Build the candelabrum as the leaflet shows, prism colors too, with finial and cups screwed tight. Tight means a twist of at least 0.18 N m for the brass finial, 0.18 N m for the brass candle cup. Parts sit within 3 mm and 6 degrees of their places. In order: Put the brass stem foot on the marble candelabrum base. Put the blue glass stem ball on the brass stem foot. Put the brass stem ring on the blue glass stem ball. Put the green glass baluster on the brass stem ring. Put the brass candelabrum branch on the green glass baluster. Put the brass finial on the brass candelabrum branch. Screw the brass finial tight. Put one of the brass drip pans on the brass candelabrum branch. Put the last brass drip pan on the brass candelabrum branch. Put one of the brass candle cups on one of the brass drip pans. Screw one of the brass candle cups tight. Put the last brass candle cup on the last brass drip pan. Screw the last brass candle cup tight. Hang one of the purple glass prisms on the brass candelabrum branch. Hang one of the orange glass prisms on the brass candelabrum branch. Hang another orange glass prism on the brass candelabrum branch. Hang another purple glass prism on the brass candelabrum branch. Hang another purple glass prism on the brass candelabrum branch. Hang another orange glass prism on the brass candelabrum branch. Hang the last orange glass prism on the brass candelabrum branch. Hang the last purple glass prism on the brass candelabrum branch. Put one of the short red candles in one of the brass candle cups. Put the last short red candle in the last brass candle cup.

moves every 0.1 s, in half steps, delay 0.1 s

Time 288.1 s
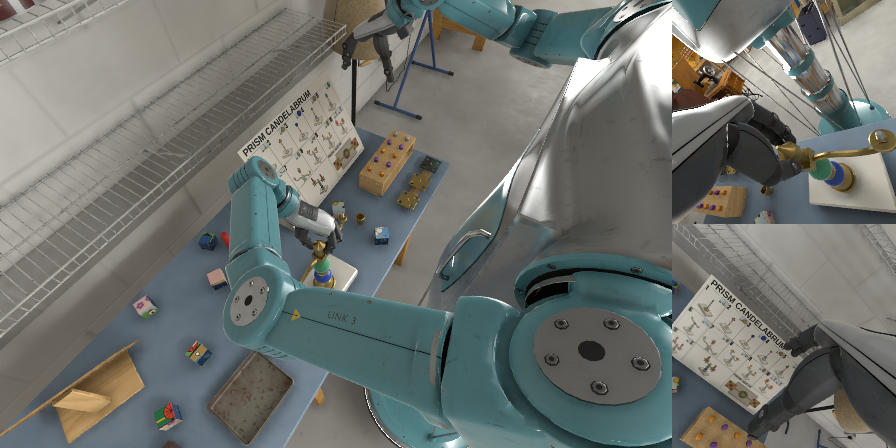C556 R518611433500600500414500552096t515488623i521606624m504606625e606592425 L490658342500600501401500511018t514471624i524437625m507438625e483594281

L498498498500552502500
L498498500500550502500
L496498499500550502500
L496498499500550502500e514480537
L496498499500550502500t504471488m498516492
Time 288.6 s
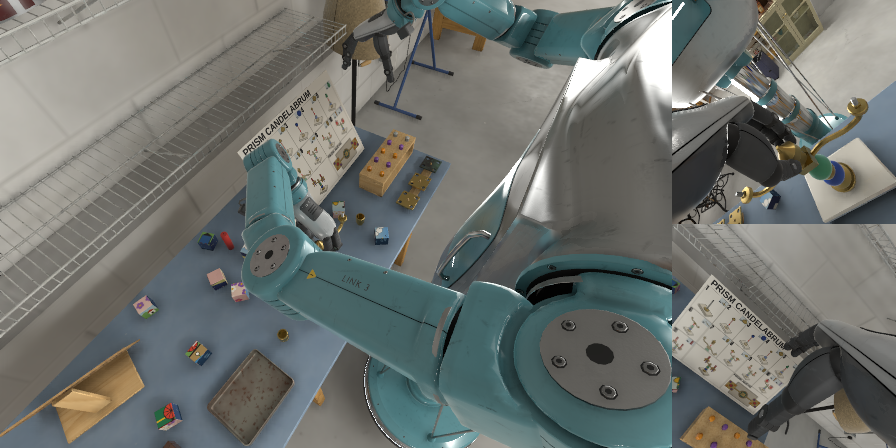C556 R518611432500600500414500552096t515488623i521606624m504606625e606592425 L490658342500600501416500554018t514471624i524438625m507438625e488591293

L498498500500550502500
L498498500500550502500
L498498500500550502500t504472489i497515494m500515493
L498498500500550500500
L498498500500550500500t505471489i498516494
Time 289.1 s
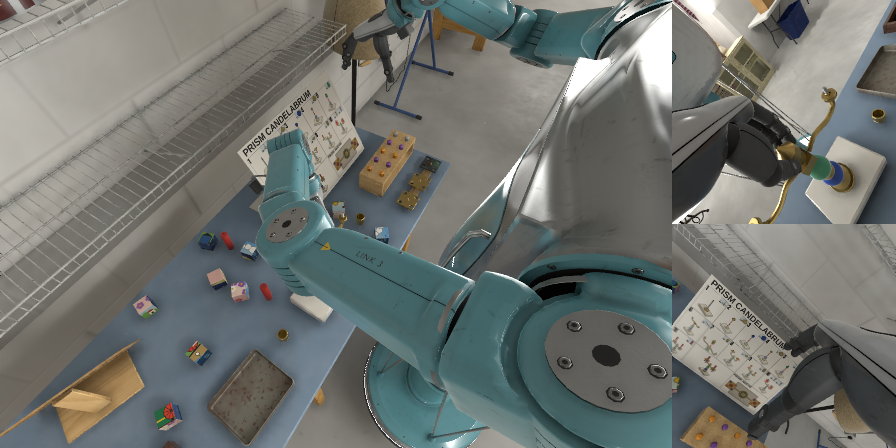C556 R518611433500600500414500552096t515488623i521606624m504606625e606592425 L490658342500600500449500586018t514471624i523437625m505438625e491588300

L498498500500550502500
L498498500500550502500
L498498500500550500500
L498498500500544500500
hold
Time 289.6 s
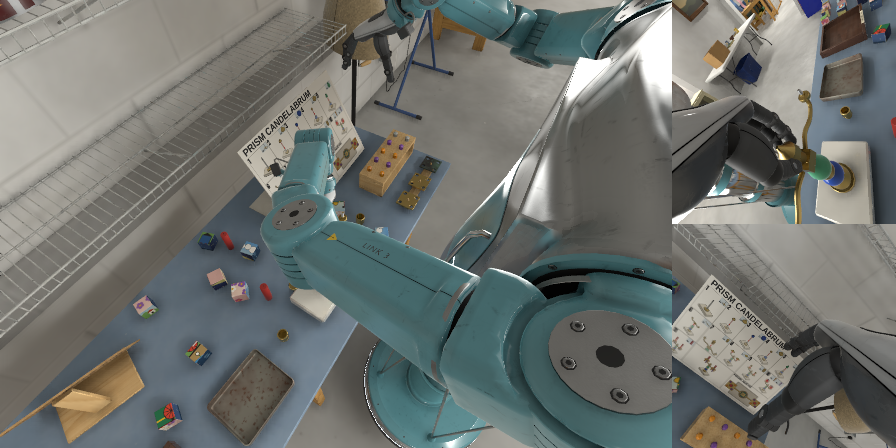C556 R518611432500600500414500552096t515488623i521606624m504606625e606592425 L490658342500600500492500600018t515471624i525438625m505438625e492587302

hold
L498498500502500500500
hold
L498498500500500500500
hold
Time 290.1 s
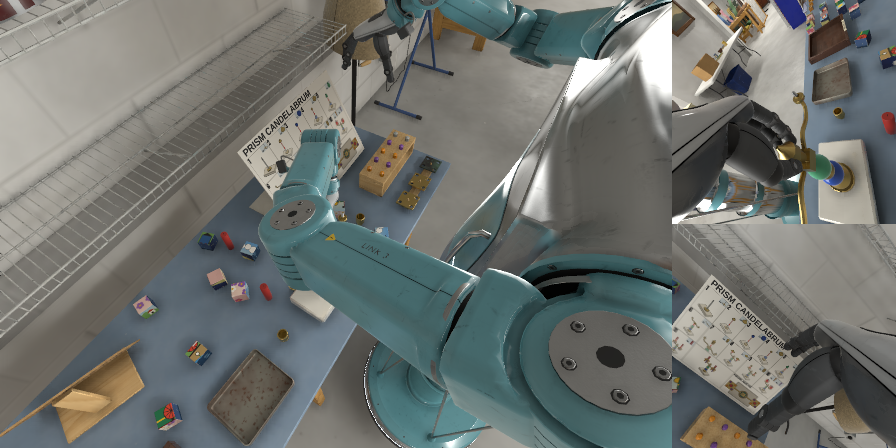C556 R518611432500600500414500552096t515488623i521606624m504606625e606592425 L490658342500600500499500600018t515471624i525438625m505438625e492587301

hold
Lt503475491i497514495m500513494
Lt501489497i498506498m500506498
Lt500501500i500499500m500499500
Lt500501500
L498500500t500501500i501498500m500498500
Lt500501500i500498500m500498500
Lt501503500i500495500m500496500
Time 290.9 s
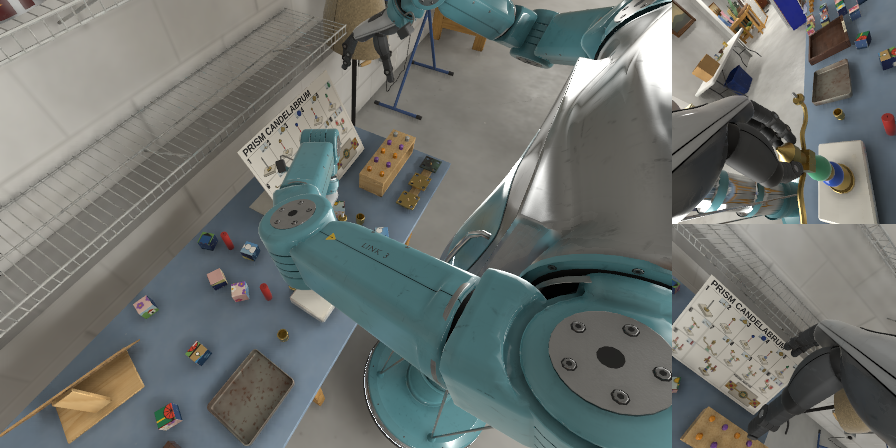C556 R518611432500600500414500552096t515488623i521606624m504606625e606592425 L489658342500600500499500600023t515474624i525436625m505436625e492587302

Lt501506500i499493500m500492500
Lt501505500m501493500
Lt500502500m501496500
hold
L500500500500494500500
